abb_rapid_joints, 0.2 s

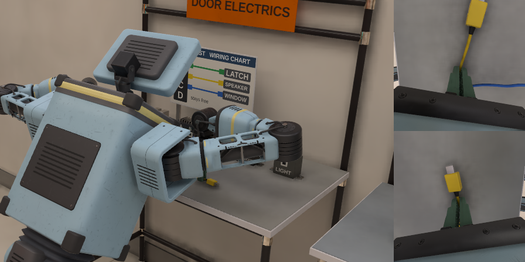R joints 138 50 -94 142 -78 87 1, 331 -182 18, 0 0 -100, -100 1 0, 4. L joints 137 92 -94 136 -83 98 -45, 332 392 15, 0 0 -100, 100 1 0, 4. Torso joints 323. Base. Camera -941 -1091 722, 76 56 -33, 61 -79 5
T_ROB_R: MoveAbsJ [137.9,50.4,-94.5,141.7,-78.0,86.9,1.3], vmax, fine, tool0;
T_ROB_R: g_MoveTo 3.9;
T_ROB_L: MoveAbsJ [136.9,92.0,-93.7,136.5,-82.8,97.6,-44.7], vmax, fine, tool0;
T_ROB_L: g_MoveTo 3.6;
Set_torso [323.2];
Set_base [0.0,0.0,0.0];

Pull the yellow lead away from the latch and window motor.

T_ROB_R: g_MoveTo 41.9;
T_ROB_L: g_MoveTo 41.6;
